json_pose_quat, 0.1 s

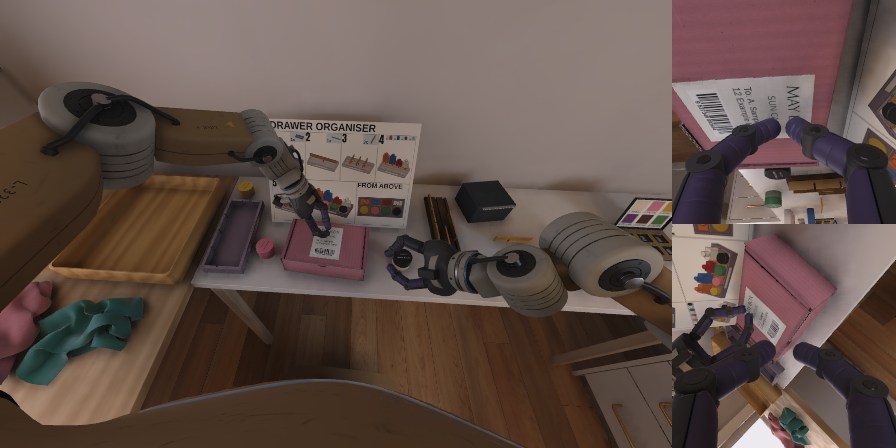R 355 -82 168, 45 55 -70, -72 -23 -65, 13, tips 0 -15 146, 0 15 147. L 482 72 88, -3 -42 -91, 100 -7 0, 3, tips 0 9 145, 0 -10 146. Base. Head 6 52. Camera 94 6 613, 61 7 -79, 10 -99 0
{"right": {"position": [0.355, -0.082, 0.168], "rotation": [0.385, -0.782, 0.488, -0.050], "gripper": 0.013, "thumb": [0.000, -0.015, 0.146], "index": [0.000, 0.015, 0.147]}, "left": {"position": [0.482, 0.072, 0.088], "rotation": [0.146, 0.713, 0.667, -0.155], "gripper": 0.003, "thumb": [0.000, 0.009, 0.145], "index": [0.000, -0.010, 0.146]}, "base": [0.000, 0.000, 0.000], "head": [0.104, 0.906]}

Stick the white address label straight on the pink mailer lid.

{"right": {"position": [0.354, -0.081, 0.169], "rotation": [0.384, -0.783, 0.487, -0.048], "gripper": 0.012, "index": [0.000, 0.014, 0.147]}, "left": {"position": [0.456, 0.075, 0.082], "rotation": [0.145, 0.714, 0.667, -0.157], "thumb": [0.000, 0.010, 0.146]}, "head": [0.101, 0.906]}
